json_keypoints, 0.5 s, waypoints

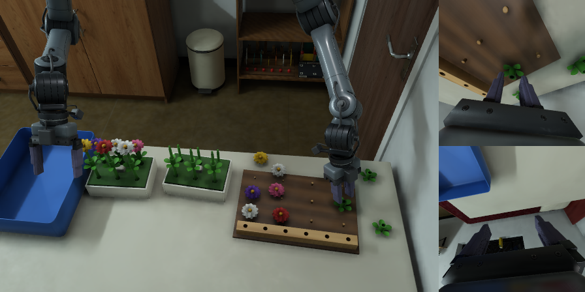R 450 -219 1041, 57 0 -82, 0 100 0, 94. L 308 536 820, 27 20 -94, -58 81 0, 34. Base. Camera 964 294 1787, -64 -12 -76, -12 99 -5
{"right": {"points": [380.9, -219.1, 1139.7, 449.7, -276.2, 1041.5, 449.3, -162.2, 1041.1]}, "left": {"points": [275.2, 512.6, 932.5, 292.4, 558.2, 819.6, 324.0, 514.4, 819.6]}, "base": [0.0, 0.0, 0.000]}

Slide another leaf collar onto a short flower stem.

{"right": {"points": [381.3, -219.2, 1139.6, 450.1, -276.4, 1041.4, 449.8, -162.4, 1040.9]}, "left": {"points": [280.7, 516.5, 910.6, 298.0, 562.1, 797.7, 329.5, 518.3, 797.7]}, "base": [-0.3, -0.1, 0.000]}
